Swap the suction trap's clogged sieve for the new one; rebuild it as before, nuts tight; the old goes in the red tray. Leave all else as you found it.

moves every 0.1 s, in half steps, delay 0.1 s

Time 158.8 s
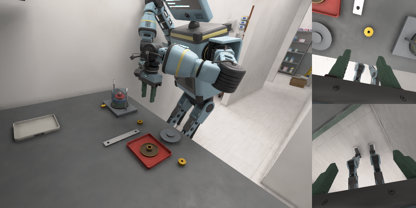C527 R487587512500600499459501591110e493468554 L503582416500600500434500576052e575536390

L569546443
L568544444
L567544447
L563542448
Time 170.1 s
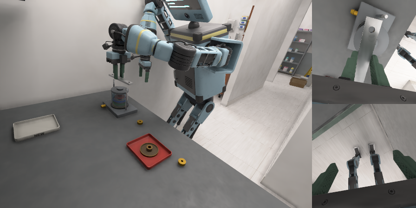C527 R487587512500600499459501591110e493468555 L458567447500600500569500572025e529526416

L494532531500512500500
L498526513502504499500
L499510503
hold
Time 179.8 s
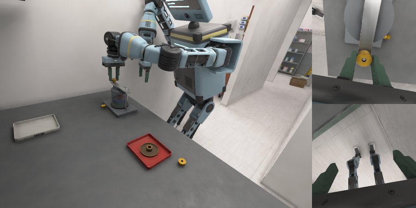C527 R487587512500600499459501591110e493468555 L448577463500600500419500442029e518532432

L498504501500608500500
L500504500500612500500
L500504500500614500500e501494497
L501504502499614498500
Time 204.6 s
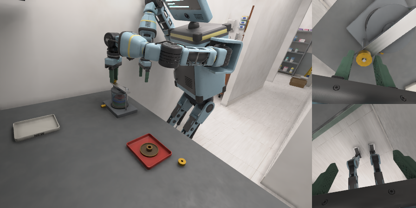C527 R487587512500600499459501591110e493468555 L448578463500600501479501402035e519529431

L500500500498474501511
L500500500500426500500e501494502
L500500500500394500500
L500500500500386500500
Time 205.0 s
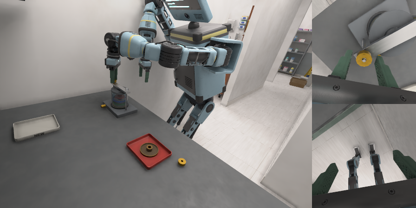C527 R487587512500600499459501591110e493468555 L448579463500600500505500400046e519528431

L500504500500384500500
L499500498500382500500e499498498
L500498500501384502500
L500498500499384503500
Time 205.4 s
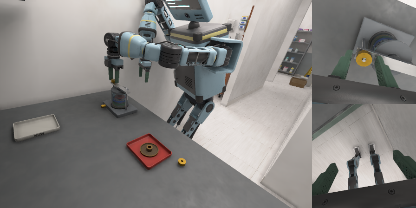C527 R487587512500600499459501591110e493468555 L448579463500600500580500440046e519529432

L500498500500384500500e499498503
L501502502502386499500
L500500500500384500500
L500502500500382500500
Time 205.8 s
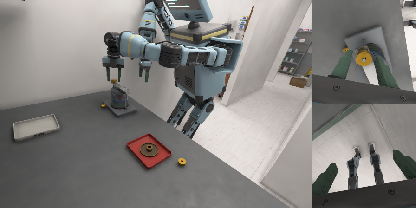C527 R487587512500600499459501591110e493468555 L448578463500600500597500524046e519529431

L500498500500382500500e500498500
L500500500500384500500
L500500500500386500500
L500500500500384500500e500500500
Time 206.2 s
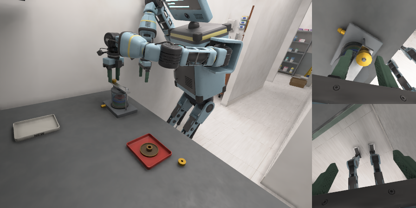C527 R487587512500600499459501591110e493468555 L448578463500600500543500590046e519529432

L500500500500384500500
L500500500499384503500
L500500500499398503500
L500500500500424500500
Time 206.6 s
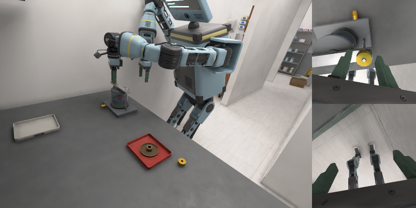C527 R487587512500600499459501591110e493468555 L448578463500600500457500590046e519530432

L500500500502454499460e501496502
L500500500500480500460
L500500500500496500461
hold
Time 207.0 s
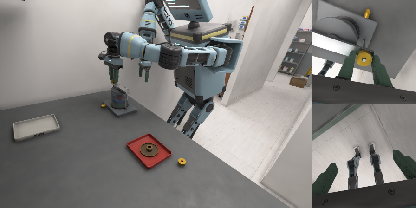C527 R487587512500600499459501591110e493468555 L448578463500600500426500567028e519530432

hold
hold
L500502500500524500500
L500502500500566500500
L500502500500594500500
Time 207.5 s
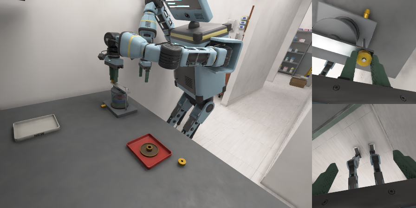C527 R487587512500600499459501591110e493468554 L448578463500600500436500577027e519530432

L500502500499602498500
L500502500499602498500e500494500
L500502500499602498500
L500504500499604498500
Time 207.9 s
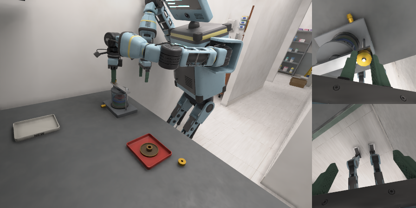C527 R487587512500600499459501591110e493468554 L448578463500600500497500600027e519530432

L500504500499604498500
L500504500499604498500e500494500
L500504500499604498500
L500504500499602498500
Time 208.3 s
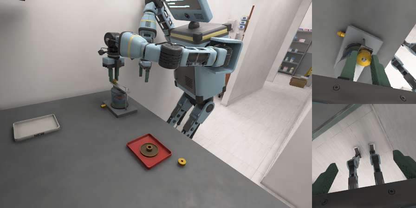C527 R487587512500600499459501591110e493468555 L448578463500600500569500573027e519529432

L500504500499602498500
L500504500499604498500e501496502
L500504500499604498500
L500504500499592498500
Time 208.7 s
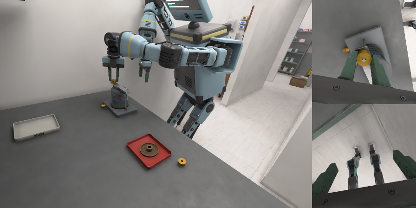C527 R488587512500600499459501591110e493468555 L448578463500600501600500503027e519529431

L500504500497574499500
L500504500497548499500
hold
L500504500500504500500
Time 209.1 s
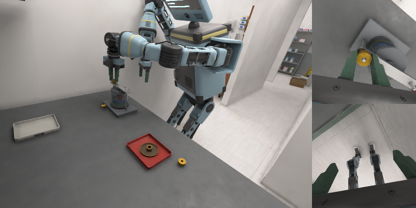C527 R487587512500600499459501591110e493468555 L448578463500600500586500450027e519529431

hold
hold
L500504500499538498500
L500504500499570498500e499494503
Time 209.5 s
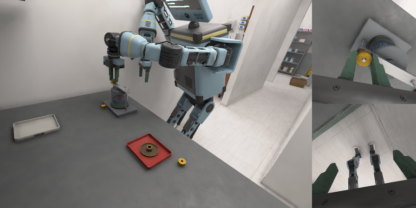C527 R487587512500600499459501591110e493468555 L448578463500600500585500448027e519529431

L500504500499550498500
L500504500499518498500
hold
hold
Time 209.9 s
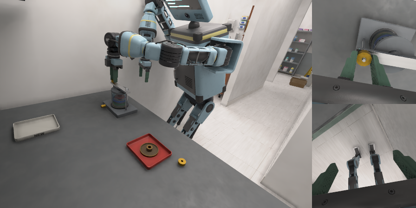C527 R487587512500600499459501591110e493468554 L448578463500600500563500422027e519528431

L500504500500500500515
hold
hold
hold
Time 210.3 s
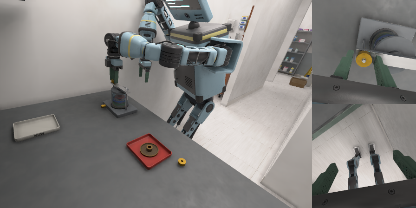C527 R487587512500600499459501591110e493468555 L448579463500600500562501422042e519528431

L500494500
L501472497
L505450493500496500500
L519454476499490498500
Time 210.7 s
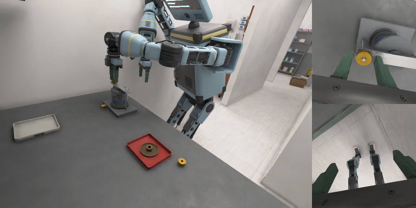C527 R487587512500600499459501591110e493468555 L448575463500600500563501422042e519526431

L533472460500484500500
L548490441500476500500
L560502425500466500500e556502423
L568508419502458499500e566504420
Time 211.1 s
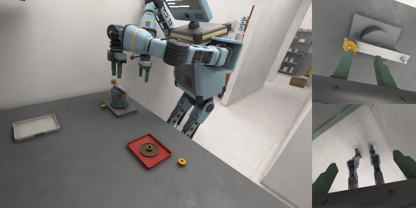C527 R487587512500600499459501591110e493468555 L455569455499600500572500430042e525525422

L568506419502454499500e570506427
L568508419500448500500e572508435
L568508419499444498500e575506440
L567512417499442498500
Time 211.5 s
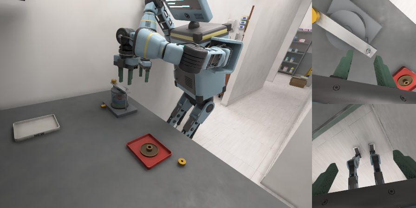C527 R487587512500600499459501591110e493468555 L470571437499600500591501459042e541526406

L567514417500440500500
L566520420500438500500
L565532422502440499500
L563536422502440499500
